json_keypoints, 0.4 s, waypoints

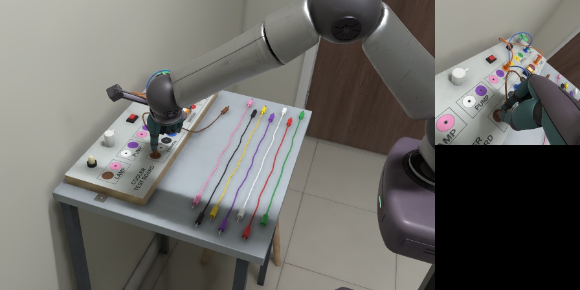R 654 27 883, 14 4 -99, 26 -97 0, 0, tips 15 38 125, 16 53 126, 7 45 63, -10 42 56, -22 42 51. Base. Camera 288 787 1534, 22 -76 -61, -94 -32 7
{"arm": {"points": [636.6, 22.5, 1002.1, 651.3, 36.5, 883.4, 656.4, 17.2, 883.5], "thumb": [15.0, 37.7, 125.1], "index": [16.4, 52.6, 125.9], "middle": [6.6, 44.6, 62.6], "ring": [-9.9, 42.2, 56.2], "little": [-21.8, 41.9, 50.8]}, "base": [0.0, 0.0, 0.000]}

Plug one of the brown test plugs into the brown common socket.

{"arm": {"points": [634.4, 23.1, 985.1, 648.3, 37.1, 866.3, 653.4, 17.8, 866.3], "thumb": [16.4, 52.8, 120.1], "index": [18.5, 39.4, 121.4], "middle": [6.6, 44.6, 62.5], "ring": [-10.4, 41.7, 56.9], "little": [-21.1, 41.1, 51.4]}, "base": [-0.2, 0.1, 0.000]}
